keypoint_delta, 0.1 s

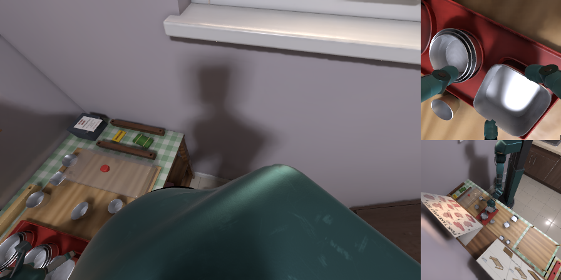R -488 565 -122, -33 94 11, 89 34 -30, 90, tips 0 -52 153, 47 27 153, -47 27 153. Base. Head -42 59. Camera 651, 0 85 52, 100 0 0

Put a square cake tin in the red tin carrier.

R501506501513505496487495504t500498500i493496499m507496499 B500500500
